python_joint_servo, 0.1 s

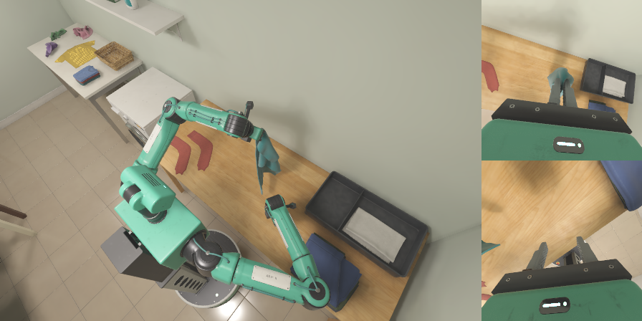R joints 79 67 -88 129 -98 87 -88, 437 -299 210, 0 -1 -100, -50 -87 1, 60. L joints 121 4 -77 83 83 -101 85, 575 -93 632, 59 0 -81, 11 -99 8, 6. Torso joints 716. Base. Camera 99 -501 1415, 35 41 -84, 66 -74 -8
right.servo_j([1.386, 1.175, -1.535, 2.248, -1.717, 1.517, -1.543])
right.gripper.move(0.060)
left.servo_j([2.114, 0.072, -1.349, 1.449, 1.454, -1.771, 1.492])
left.gripper.move(0.006)
torso.move(0.716)
base.move(0.000, 0.000, 0.000)

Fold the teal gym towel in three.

right.servo_j([1.385, 1.176, -1.536, 2.247, -1.719, 1.516, -1.544])
left.servo_j([2.158, 0.127, -1.378, 1.537, 1.549, -1.769, 1.644])
left.gripper.move(0.007)
